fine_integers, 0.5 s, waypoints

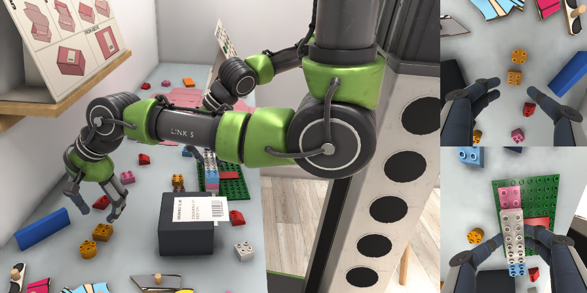R 258 -95 813, -4 4 -100, -95 -31 3, 25, tips 0 -21 143, 12 21 146, -12 21 146. L 433 168 824, 0 0 -100, 100 2 0, 44, tips 0 31 145, 12 -30 146, -12 -30 146. Base. Camera 103 622 1281, 15 -85 -50, -98 -20 3
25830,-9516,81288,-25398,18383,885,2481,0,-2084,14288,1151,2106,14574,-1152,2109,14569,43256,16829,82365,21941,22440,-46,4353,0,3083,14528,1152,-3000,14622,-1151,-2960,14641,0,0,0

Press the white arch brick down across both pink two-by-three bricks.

25690,-9607,81433,-25461,18470,811,1059,0,388,13238,1151,-117,13750,-1151,-227,13723,43363,16860,82408,21852,22525,15,4286,0,3012,14527,1151,-3021,14621,-1152,-2977,14639,31,-11,1
